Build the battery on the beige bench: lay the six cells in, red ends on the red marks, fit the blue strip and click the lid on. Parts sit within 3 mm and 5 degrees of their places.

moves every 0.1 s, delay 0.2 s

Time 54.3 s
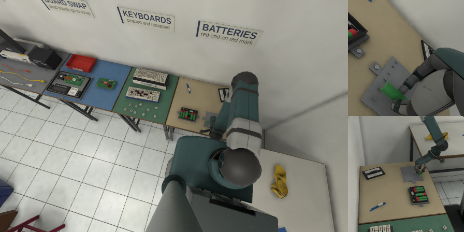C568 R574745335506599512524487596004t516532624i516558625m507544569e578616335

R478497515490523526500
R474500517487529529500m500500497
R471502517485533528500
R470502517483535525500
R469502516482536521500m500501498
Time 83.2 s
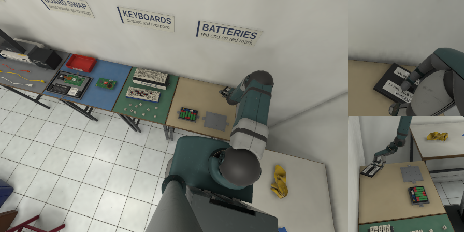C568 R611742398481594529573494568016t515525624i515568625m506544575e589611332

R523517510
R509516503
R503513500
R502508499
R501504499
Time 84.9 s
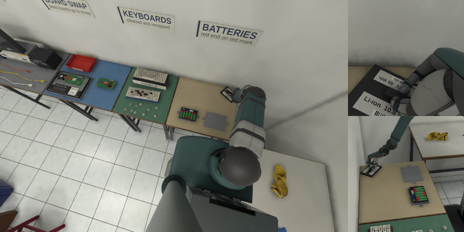C568 R625751406482593531578494563002t518535623i517558623m507544570e592631327

Ri500501500
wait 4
Rt496494502i499501502m500499503
hold
Ri499499501
Ri501495500
Rt497501500i501496499m500500499
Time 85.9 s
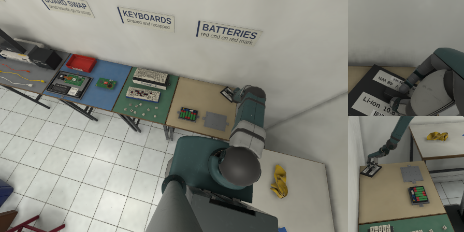C568 R625751406482593531578494562004t518532623i516561625m507543574e592631327

Rt498508498i502491496m500500497
Rt498514496i502486494
Rt498515496i502485494m500500497
Rt499514496m500500497
R500504499i503485494m500500497
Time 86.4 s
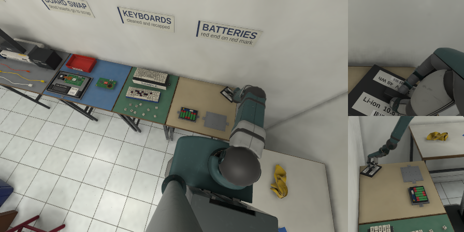C568 R625751406482593531578494562001t518534623i516557624m507543572e592631327

R500503499m500500497
R500502499m500500497
R500501499
R500500499m500500497
R500498499
R500495499t499510497i501487495m500500497
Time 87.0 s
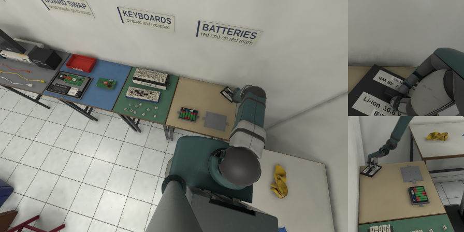C568 R625751405482593531578494562001t518535623i517557625m507543567e592630327

R500492499t498505499i500492498m500501498
R500492499t499503499i500494498m500501498
R500494499
R500497499t500505498i501495498m500501499
Rt501508498i501494498
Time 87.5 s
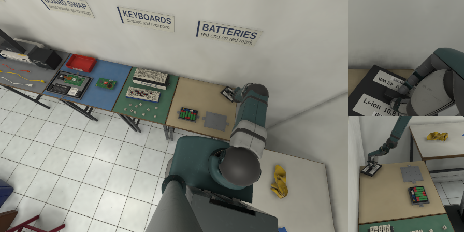C568 R625748405482593531578494562003t517533624i516557625m507544563e593627327

hold
hold
R498496499
R495491496
R488486492500498500500
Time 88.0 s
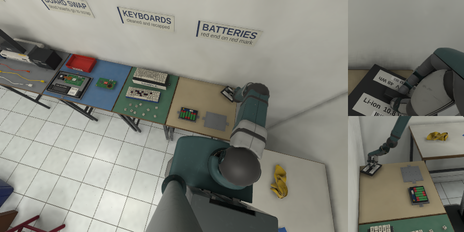C568 R625748405482593531578494562003t517533624i516557625m507545563e593626328

R479483487499497499500
R465483481499495499500
R453486476498493499500t500508498i501492498
R445492473498491499500t501510497i502490497
R440497472498490499500t501512496i502488496
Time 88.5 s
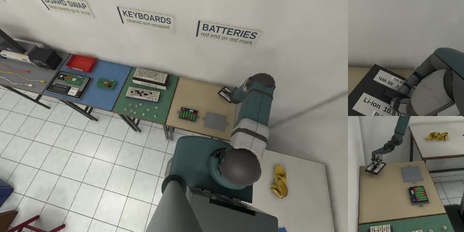C568 R616741399482594530575494566003t517533624i516557625m507545563e591613330

R438500472498489500500t501514496i502486495
R438501472498489500500t501515495i502484494
R437501472499489501500t501516495
R437500472499489501500
R438500473499488501500
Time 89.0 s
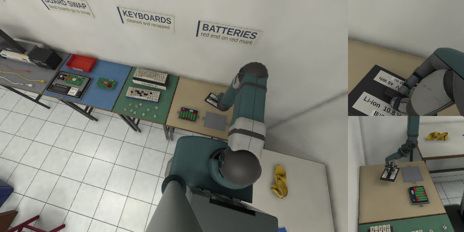C568 R586739383479595523562495578002t518534624i516557625m507545563e579604335

R438501472499488502500
R438501472498488503500
R439501472498489503500
R445503476499490503500
R453505479499491503500
